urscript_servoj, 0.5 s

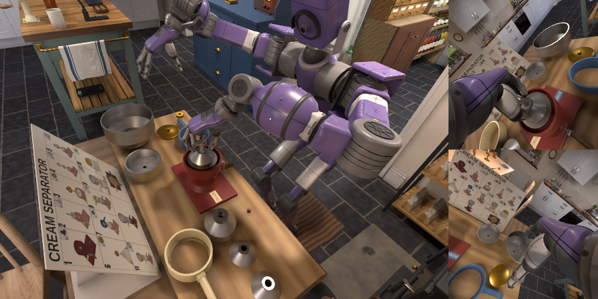R joints 136 56 -70 107 75 -96 52, 542 -234 299, 1 0 -100, 100 -9 1, 96, tips 15 -12 123, 21 106 124, 4 106 125, -13 107 122. L joints 133 37 -89 111 70 -68 48, 542 26 178, 5 3 -100, -86 51 -3, 34, tips 15 -22 125, 24 -71 126, 7 -71 125, -10 -40 62. Torso joints 335. Base. Camera 788 495 667, -41 -60 -69, -84 54 4
servoj([2.3810, 0.9735, -1.2290, 1.8600, 1.3168, -1.6698, 0.9065]) # right
rq_move(0) # right
set_thumb([0.015, -0.012, 0.123]) # right
set_index([0.021, 0.106, 0.124]) # right
set_middle([0.004, 0.106, 0.125]) # right
set_ring([-0.013, 0.107, 0.122]) # right
servoj([2.3142, 0.6406, -1.5483, 1.9365, 1.2191, -1.1931, 0.8433]) # left
rq_move(164) # left
set_thumb([0.015, -0.022, 0.125]) # left
set_index([0.024, -0.071, 0.126]) # left
set_middle([0.007, -0.071, 0.125]) # left
set_ring([-0.010, -0.040, 0.062]) # left
set_torso([0.335])
set_base([0.000, 0.000, 0.0000])

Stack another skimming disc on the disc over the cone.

servoj([2.3758, 0.9741, -1.2318, 1.8621, 1.3140, -1.6657, 0.9084]) # right
servoj([2.4265, 0.7247, -1.4754, 1.8959, 1.3689, -1.3009, 0.7693]) # left
rq_move(148) # left
set_thumb([0.015, -0.019, 0.125]) # left
set_index([0.024, -0.074, 0.126]) # left
set_middle([0.007, -0.074, 0.125]) # left
set_ring([-0.010, -0.041, 0.066]) # left
set_torso([0.337])
set_base([0.000, 0.000, 0.0001])
